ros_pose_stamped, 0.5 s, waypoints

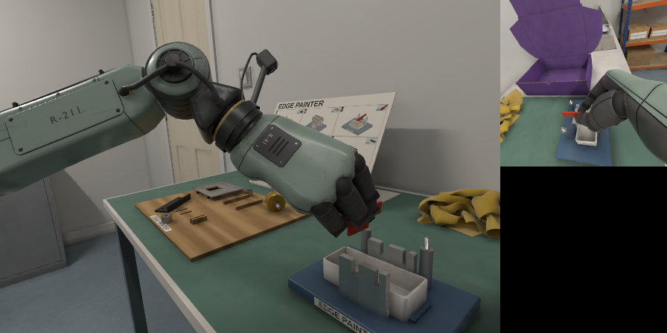R 627 -420 120, 67 -13 -73, -30 -95 -10, 0, tips 19 47 148, 22 65 150, 8 54 76, -13 51 67. Camera 310 -566 251, 68 70 -20, 71 -70 -7
pose: {position: {x: 0.6275, y: -0.4203, z: 0.1197}, orientation: {x: 0.917, y: -0.158, z: 0.367, w: 0.009}}
gripper: {position: 0.0000}
thumb: {thumb_x: 0.0194, thumb_y: 0.0472, thumb_z: 0.1484}
index: {index_x: 0.0220, index_y: 0.0651, index_z: 0.1502}
middle: {middle_x: 0.0081, middle_y: 0.0543, middle_z: 0.0761}
ring: {ring_x: -0.0134, ring_y: 0.0513, ring_z: 0.0671}

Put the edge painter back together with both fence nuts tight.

pose: {position: {x: 0.6201, y: -0.4647, z: 0.0953}, orientation: {x: 0.915, y: -0.160, z: 0.370, w: 0.014}}
thumb: {thumb_x: 0.0208, thumb_y: 0.0567, thumb_z: 0.1455}
index: {index_x: 0.0236, index_y: 0.0557, index_z: 0.1466}
middle: {middle_x: 0.0081, middle_y: 0.0534, middle_z: 0.0766}
ring: {ring_x: -0.0133, ring_y: 0.0509, ring_z: 0.0673}
